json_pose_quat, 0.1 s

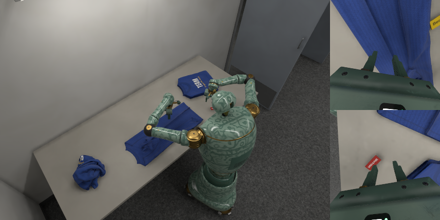R 458 -156 908, 3 2 -100, 72 69 3, 43. L 486 232 911, -1 1 -100, -92 40 1, 43. Base. Camera -501 737 2342, 57 -27 -77, -46 -89 -3
{"right": {"position": [0.458, -0.156, 0.908], "rotation": [0.010, 0.391, 0.920, 0.014], "gripper": 0.043}, "left": {"position": [0.486, 0.232, 0.911], "rotation": [0.003, 0.548, -0.837, -0.006], "gripper": 0.043}, "base": [0.000, 0.000, 0.000]}

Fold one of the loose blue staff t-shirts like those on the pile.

{"right": {"position": [0.448, -0.138, 0.907], "rotation": [0.003, 0.321, 0.947, 0.008]}, "left": {"position": [0.505, 0.211, 0.910], "rotation": [0.003, 0.498, -0.867, -0.003]}}
